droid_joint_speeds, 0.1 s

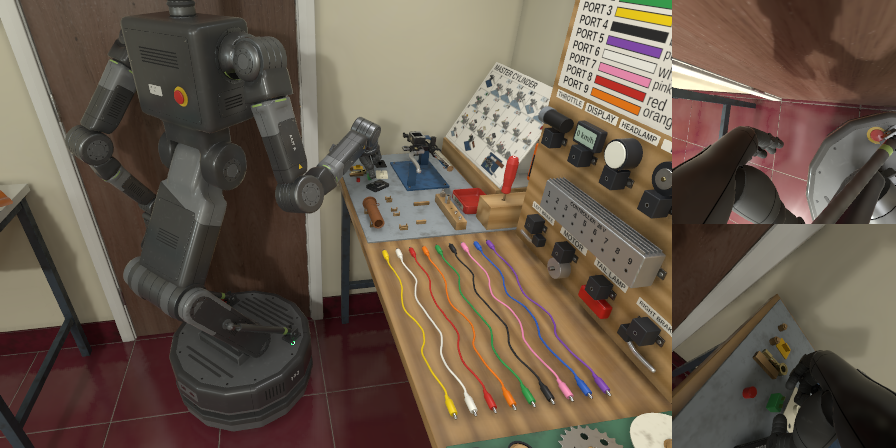R joints -6 19 9 113 36 -70 -51, 394 -304 842, 22 -23 -95, 71 70 0, 19, tips 16 23 107, 17 71 108, 6 44 74, -10 41 66, -21 39 60. L joints -44 6 1 76 3 -39 89, -70 258 531, -11 -55 -83, 5 -84 54, 96, tips 15 12 123, 21 -106 124, 4 -106 125, -13 -107 122, -28 -104 102. Torso joints 383. Base. Camera -747 -974 1484, 69 49 -54, 58 -82 0

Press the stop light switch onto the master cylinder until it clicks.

[-0.01, 0.00, 0.00, -0.04, 0.00, 0.05, -0.03, 0.80, 0.000, 0.000, 0.000, 0.000, 0.000, 0.000, 0.000, 0.000, 0.000, 0.000, 0.000, 0.000, 0.000, 0.000, 0.000, 0.00, 0.00, 0.00, 0.00, 0.00, 0.00, 0.00, 0.00, 0.000, 0.000, 0.000, 0.000, 0.000, 0.000, 0.000, 0.000, 0.000, 0.000, 0.000, 0.000, 0.000, 0.000, 0.000, 0.000, 0.000, 0.000, 0.00]
